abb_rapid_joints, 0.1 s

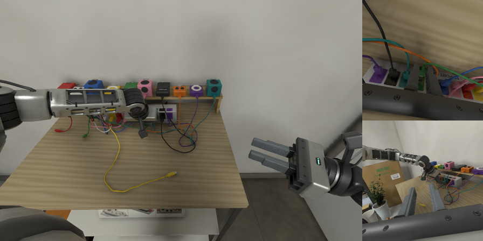R joints 35 49 -53 110 144 -40 93, 390 -25 217, 4 100 0, 100 -4 1, 29. L joints 63 64 -84 100 48 -64 72, 499 374 44, 41 20 -89, -43 90 1, 15. Torso joints 466. Base. Head 25 42. Camera 116 35 506, 67 31 -67, 42 -91 0
T_ROB_R: MoveAbsJ [35.2,49.3,-53.2,109.7,143.6,-39.6,93.2], vmax, fine, tool0;
T_ROB_R: g_MoveTo 28.9;
T_ROB_L: MoveAbsJ [62.6,64.2,-83.5,99.5,48.0,-63.8,72.2], vmax, fine, tool0;
T_ROB_L: g_MoveTo 14.9;
Set_torso [465.9];
Set_base [0.0,0.0,0.0];
Set_head [24.9,42.1];

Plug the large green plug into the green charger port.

T_ROB_L: MoveAbsJ [63.2,63.6,-83.1,97.3,49.2,-63.3,70.3], vmax, fine, tool0;
T_ROB_L: g_MoveTo 0.0;
Set_base [0.3,0.1,0.0];
